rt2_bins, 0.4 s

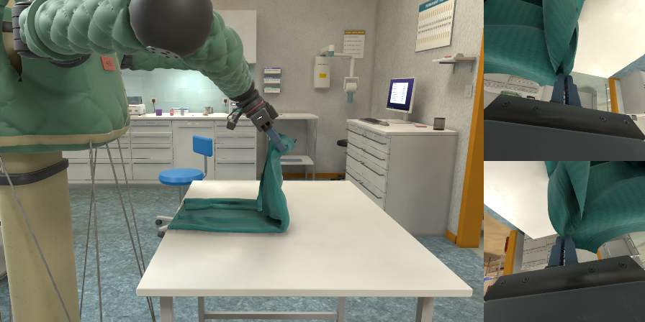R 674 -150 1059, 58 -2 -81, 4 100 0, 4. L 682 95 1058, 59 -3 -81, 4 100 0, 4. Base. Camera 561 -1174 1228, 0 98 -20, 100 0 0

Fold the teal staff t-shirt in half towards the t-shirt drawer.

0 128 128 128 128 128 128 255 128 128 128 128 128 128 242 128 128 128
